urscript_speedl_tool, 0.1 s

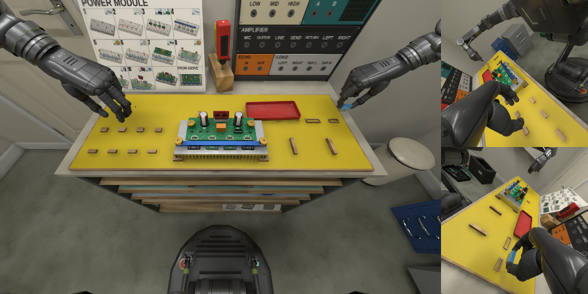R 400 321 361, -1 100 0, -100 -1 3, 11, tips 15 28 124, 15 66 125, 6 43 67, -10 40 60, -21 40 54. L -267 264 264, 0 100 0, -98 0 18, 34, tips 15 -22 124, 24 -71 125, 7 -71 125, -10 -40 66, -21 -39 60. Base. Head 0 45. Camera 410, 0 84 54, 100 0 0

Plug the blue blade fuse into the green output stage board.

speedl(in_tool([0.048, 0.180, -0.125, 0.04, 0.00, 0.01]), a=5) # right
rq_move(255) # right
set_thumb([0.000, 0.000, 0.000]) # right
set_index([0.000, 0.000, 0.000]) # right
set_middle([0.000, 0.000, 0.000]) # right
set_ring([0.001, 0.005, -0.015]) # right
set_little([-0.003, 0.007, -0.011]) # right
speedl(in_tool([0.000, 0.000, 0.000, 0.00, 0.00, 0.00]), a=5) # left
rq_move(163) # left
set_thumb([0.000, 0.000, 0.000]) # left
set_index([0.000, 0.000, 0.000]) # left
set_middle([0.000, 0.000, 0.000]) # left
set_ring([0.000, 0.000, 0.000]) # left
set_little([0.000, 0.000, 0.000]) # left
set_base([0.000, 0.000, 0.00])
set_head([0.00, 0.00])
